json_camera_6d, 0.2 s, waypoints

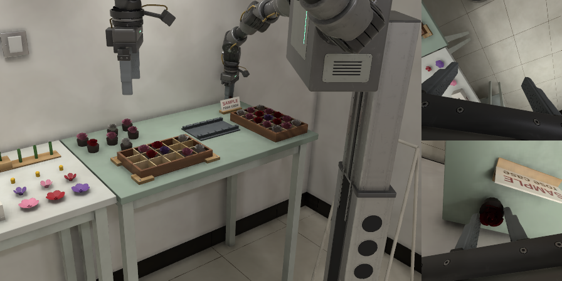R 88 -210 2196, -6 91 42, -41 36 -84, 41. L -173 -130 999, -1 92 40, 2 40 -92, 110. Base. Camera 738, 1 -92 -40
{"right": {"position": [0.088, -0.210, 2.196], "rotation": [0.910, 0.218, -0.352, -0.410, 0.361, -0.837], "gripper": 0.041}, "left": {"position": [-0.173, -0.130, 0.999], "rotation": [1.000, 0.002, 0.018, 0.016, 0.403, -0.915], "gripper": 0.110}, "base": [0.000, 0.000, 0.000]}

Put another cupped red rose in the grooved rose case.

{"right": {"position": [0.087, -0.211, 2.195], "rotation": [0.910, 0.218, -0.352, -0.410, 0.361, -0.837], "gripper": 0.038}, "left": {"position": [-0.173, -0.130, 0.998], "rotation": [1.000, 0.001, 0.018, 0.016, 0.403, -0.915], "gripper": 0.110}, "base": [0.000, 0.000, 0.000]}
